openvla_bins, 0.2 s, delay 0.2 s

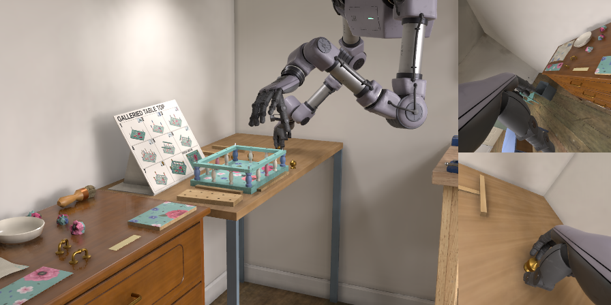R 223 -23 2616, 1 97 23, -22 -22 95, 34, tips 15 22 125, 23 71 125, 5 71 125, -11 40 66, -27 38 59. L 110 -73 1565, -3 99 -13, 77 11 63, 96, tips 15 12 123, 26 -105 124, 5 -106 125, -16 -106 122, -40 -102 103. Base. Camera 604, -1 -97 -23

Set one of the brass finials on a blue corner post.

128 128 128 128 128 128 63 128 131 128 128 126 128 128 125 128 128 128 128 128 128 128 128 128 128 128 128 128 255 128 128 128 128 128 128 128 128 128 128 128 128 128 128 128 128 128 128
